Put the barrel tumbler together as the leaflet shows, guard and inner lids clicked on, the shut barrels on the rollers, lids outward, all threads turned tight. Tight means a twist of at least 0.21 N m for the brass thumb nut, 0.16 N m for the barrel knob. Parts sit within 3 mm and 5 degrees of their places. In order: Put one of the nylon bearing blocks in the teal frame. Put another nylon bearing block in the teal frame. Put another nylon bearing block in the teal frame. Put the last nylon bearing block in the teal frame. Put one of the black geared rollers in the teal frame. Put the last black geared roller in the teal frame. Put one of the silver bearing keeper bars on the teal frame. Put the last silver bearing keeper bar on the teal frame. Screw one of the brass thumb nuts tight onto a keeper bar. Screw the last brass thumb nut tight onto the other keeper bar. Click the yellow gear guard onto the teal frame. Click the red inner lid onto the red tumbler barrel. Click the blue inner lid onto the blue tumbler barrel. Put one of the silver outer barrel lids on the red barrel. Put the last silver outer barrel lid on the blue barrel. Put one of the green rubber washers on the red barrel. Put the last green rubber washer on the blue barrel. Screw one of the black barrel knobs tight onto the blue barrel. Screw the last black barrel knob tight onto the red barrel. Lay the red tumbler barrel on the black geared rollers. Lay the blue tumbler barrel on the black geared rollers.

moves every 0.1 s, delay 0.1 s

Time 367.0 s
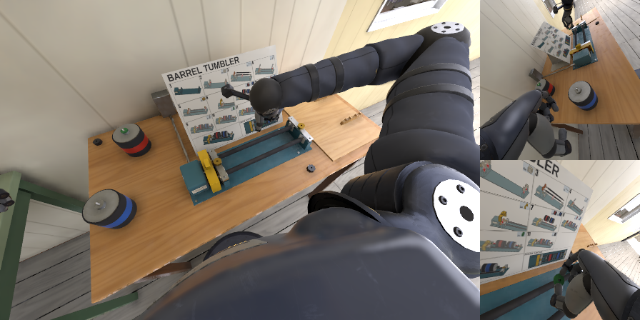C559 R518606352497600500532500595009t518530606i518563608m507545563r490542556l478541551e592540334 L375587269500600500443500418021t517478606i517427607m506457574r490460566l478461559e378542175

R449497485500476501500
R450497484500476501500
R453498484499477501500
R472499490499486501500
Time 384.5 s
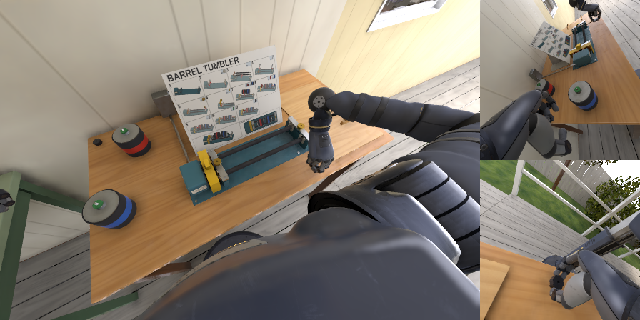C559 R570624325500600500518500402022t515526624i524563625m506563625r490543556l478542551e622561303 L375587269500600500443500418021t517478606i517427607m506457574r490460566l478461559e377542174

R500449500 L500500499
R500457501
R500466500
R501470500
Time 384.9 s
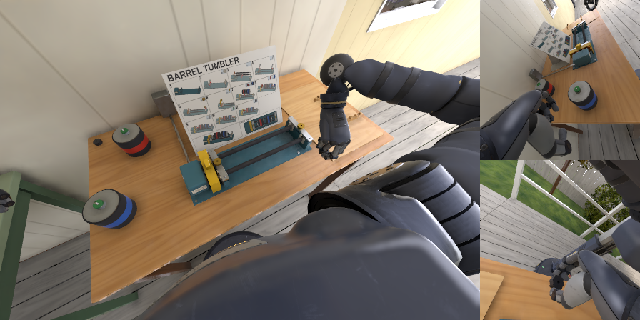C559 R570603325500600500518500402022t515526624i524563625m506563625r490543556l478542551e623550303 L375587269500600500443500418021t517478606i517427607m506457574r490460566l478461559e378542174

R500477500
R500488500 L500500501e500501501
R500498500 L500500500500499500500
L500500501
